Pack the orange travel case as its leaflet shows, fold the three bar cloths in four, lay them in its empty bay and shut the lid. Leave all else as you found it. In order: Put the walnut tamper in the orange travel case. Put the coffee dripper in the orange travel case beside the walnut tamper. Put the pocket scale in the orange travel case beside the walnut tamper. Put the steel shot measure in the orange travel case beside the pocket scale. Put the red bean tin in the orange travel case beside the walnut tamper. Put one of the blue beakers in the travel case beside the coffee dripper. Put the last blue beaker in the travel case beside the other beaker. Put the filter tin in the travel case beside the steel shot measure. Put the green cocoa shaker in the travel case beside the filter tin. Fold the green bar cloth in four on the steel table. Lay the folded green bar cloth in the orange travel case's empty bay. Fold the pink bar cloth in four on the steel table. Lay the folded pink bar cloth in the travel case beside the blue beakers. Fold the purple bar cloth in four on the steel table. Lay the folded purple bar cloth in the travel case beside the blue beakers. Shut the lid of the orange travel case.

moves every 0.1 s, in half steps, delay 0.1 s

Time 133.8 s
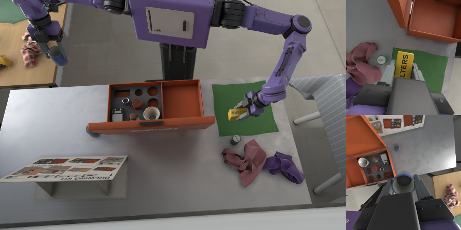C567 R386681390500597475400500500055e363673470 L567742354459591499496500600044e627691429

R548540474500496500500
R563554467
R573564459498496500500
R582570454498494500500
R586574452
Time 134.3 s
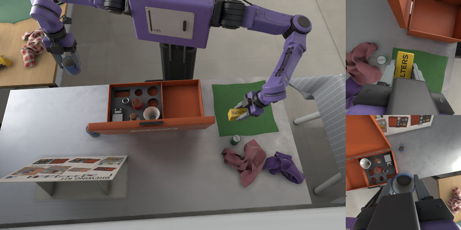C567 R398692383500597476400500498055e363670466 L567742354459591499496500600044e627691430

R588574457498494500500
R589574461498494498500
R591572467
R592570473
R596570483
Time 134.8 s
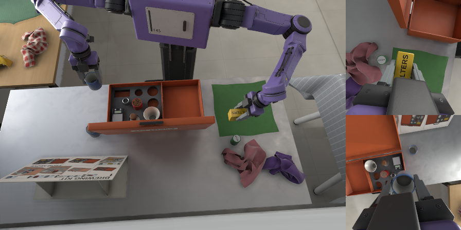C567 R417707375501597475400500495055e365662455 L567742354459591499496500600044e627691430

R597570491500498500500e518472425
R600570498
R602570502
R602568504
R602568506
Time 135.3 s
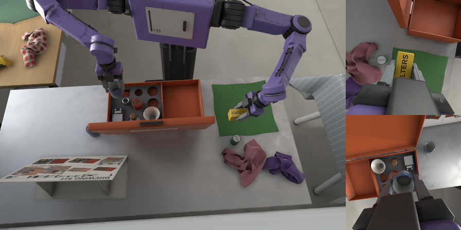C567 R437722375501597476400499494055e370655438 L567742354459591499496500600044e627692430

R602568510e550486401
R599570514
R597570519
R593572523
R584572528e567514413
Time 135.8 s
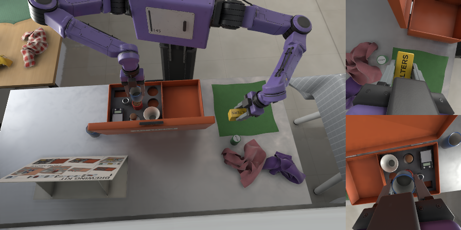C567 R456736378501597475400499494055e383653418 L567742354459591499496500600044e627692429

R572574530
R558572527
R542570523
R527566516
R515560509e518540471
